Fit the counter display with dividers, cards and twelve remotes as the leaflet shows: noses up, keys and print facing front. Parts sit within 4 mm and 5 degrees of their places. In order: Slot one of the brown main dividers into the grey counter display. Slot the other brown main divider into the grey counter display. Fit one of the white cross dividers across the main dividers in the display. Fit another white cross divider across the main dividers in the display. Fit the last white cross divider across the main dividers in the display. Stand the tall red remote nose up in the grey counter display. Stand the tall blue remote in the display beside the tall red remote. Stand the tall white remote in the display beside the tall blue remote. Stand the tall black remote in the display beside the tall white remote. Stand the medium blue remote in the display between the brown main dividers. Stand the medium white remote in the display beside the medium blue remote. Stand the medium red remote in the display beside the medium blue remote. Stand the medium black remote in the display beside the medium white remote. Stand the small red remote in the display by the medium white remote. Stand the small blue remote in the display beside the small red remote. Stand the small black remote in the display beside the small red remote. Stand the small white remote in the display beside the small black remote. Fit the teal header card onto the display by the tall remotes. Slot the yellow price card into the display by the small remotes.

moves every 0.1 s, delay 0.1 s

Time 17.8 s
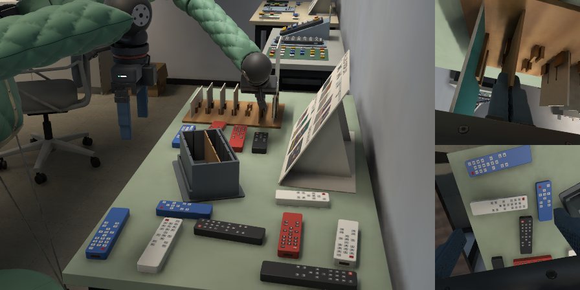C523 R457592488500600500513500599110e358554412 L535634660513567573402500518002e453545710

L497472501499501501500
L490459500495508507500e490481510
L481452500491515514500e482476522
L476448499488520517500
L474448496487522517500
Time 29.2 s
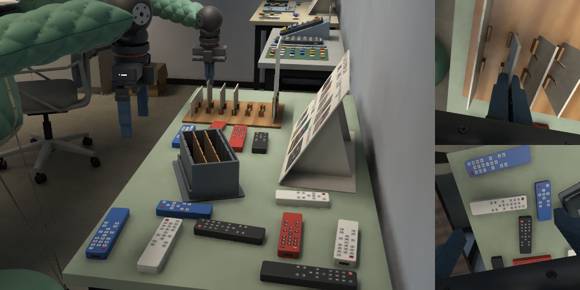C523 R457592489500600500513500599110e358554412 L492624681500600500600500492002e406564771

L498471444500472500500
L497478440500472500500
L497481439500472500500
L497484440500472500500e540484461
L497485439500472500500e539482458
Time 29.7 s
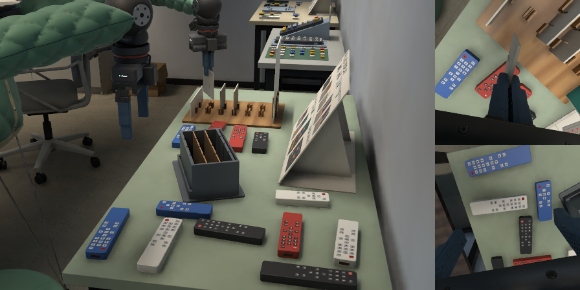C523 R458592488500600500513500599110e358554412 L491612650500600501590500543002e425554755

L497486437499471499500e538483455
L497489437499471499500
L497491438500472500500
L497492438500472500500
L497494437499471500500e531488445
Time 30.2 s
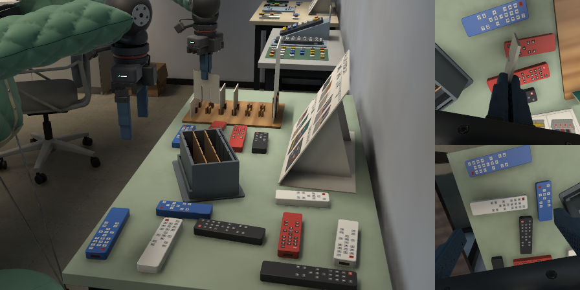C523 R457592488500600500513500599110e358554412 L490606615500600501556499583002e444546729

L496496437499471500500e528487443
L497497437499471499500
L497500439500472499500
L497506444500474500500
L498511453499477500500
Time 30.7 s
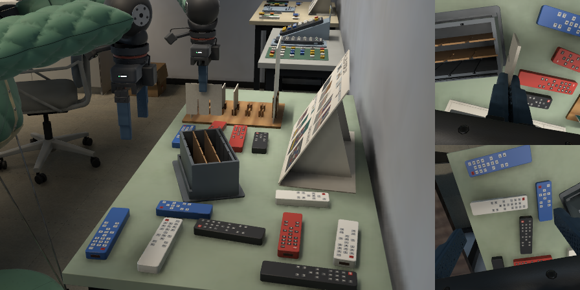C523 R457592488500600500513500599110e358554412 L488606581500600501505499600002e456540700

L498514469499483499500
L498514483499488499500e508506478
L499509494499494500500e505505488
hold
L499499502500500500500
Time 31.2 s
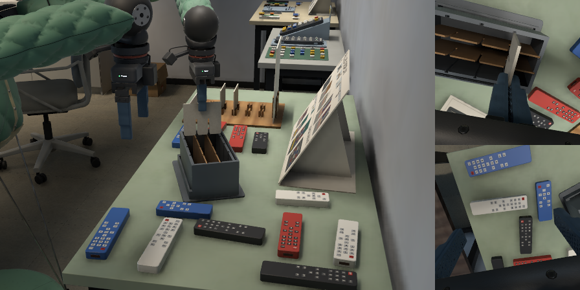C523 R457592488500600500513500599110e358554412 L488612568500600500481500598002e459541691

hold
hold
hold
hold
L499498503
hold
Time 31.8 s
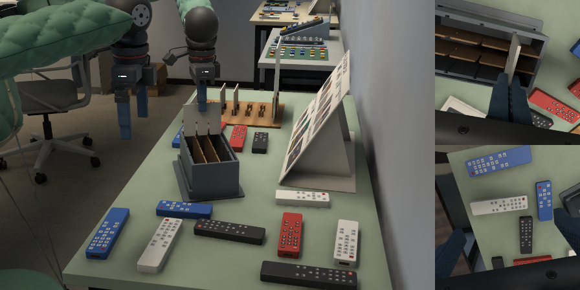C523 R457592488500600500513500599110e358554412 L488612568500600500482500598002e459541691

hold
hold
L498502500
L497506500
L498506500
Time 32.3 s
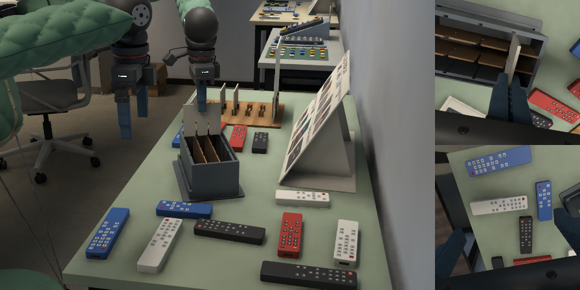C523 R457592488500600500513500599110e358554412 L488614569500600500482500598002e459541691

L499504501
L500502498
L500501497
L498500503
L497500509
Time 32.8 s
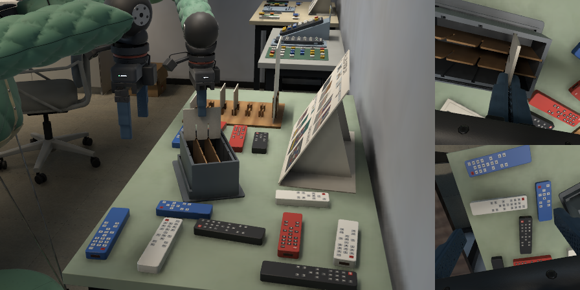C523 R457592488500600500513500599110e358554412 L488615568500600501481499598002e459542690

L499500502
L500501494
L499500499501500500500
L497499508
L498500507
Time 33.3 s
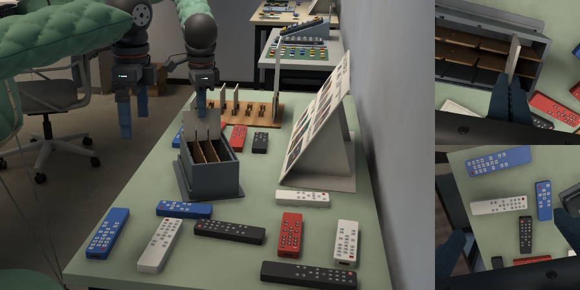C523 R457592488500600500513500599110e358554412 L488616569500600499481501598002e459543692

L499500500
hold
L499499499
hold
hold
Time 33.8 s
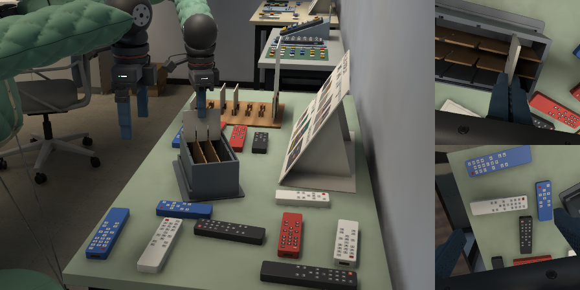C523 R457592488500600500513500599110e358554412 L488616569500600500481500598002e459543691

L499507501
L499516502
L499519502
L499517501
L499513501
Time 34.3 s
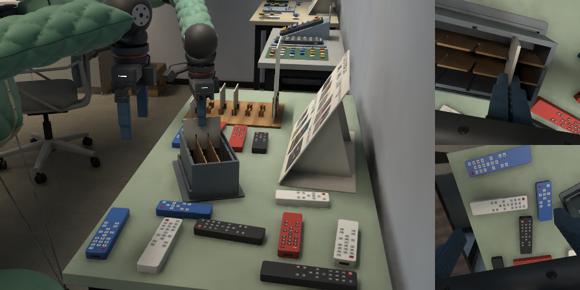C523 R457592488500600500513500599110e358554412 L488624569500600500481500598002e460547691

L499510501
L499513501
L499517501e504512492
L499518501e504512492
L499516501e503511495
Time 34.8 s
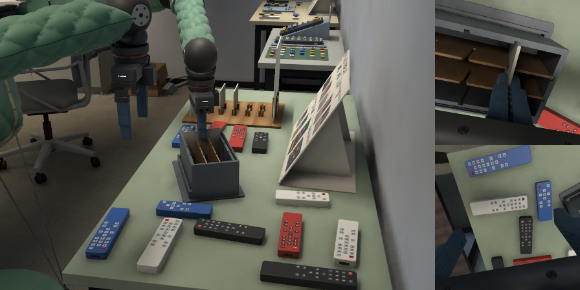C523 R457592488500600500513500599110e358554412 L488633569500600500481500598002e461551690

L499511501
L499506501500500500511
hold
hold
hold
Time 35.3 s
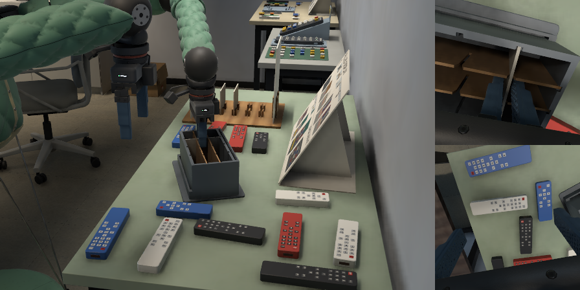C523 R457592488500600500513500599110e358554412 L488637569500600500481500598013e462553689

L499499501
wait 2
L499486501
L499472504500499500500
L501462515500494500500
L503459529499488500500
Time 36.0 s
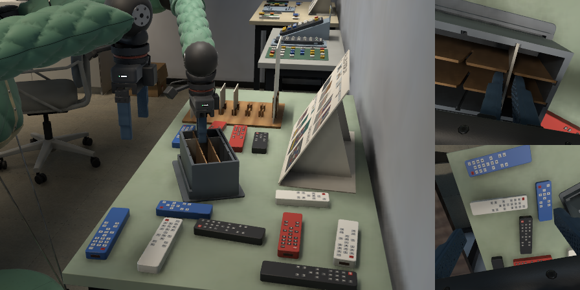C523 R457592488500600500513500599110e358554412 L488629570500600500480500598013e460548693

L505466545500485500500
L506474557500483500517e483490542
L507482560500483500500e481494544
L508485562500483500500e479498545
L507489562500482500500e478501543
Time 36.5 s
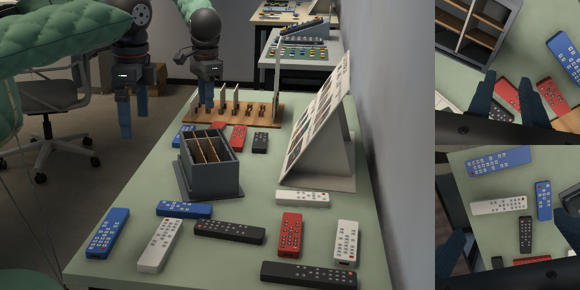C523 R457592488500600500513500599110e358554412 L492615597500600499452501588030e449542719

L507490562500482500500e477503541
L507493563501483500500e476506540
L507494564501483500500e475507538
L507496563500483500500e474507536
L508497562500482500500e474508534
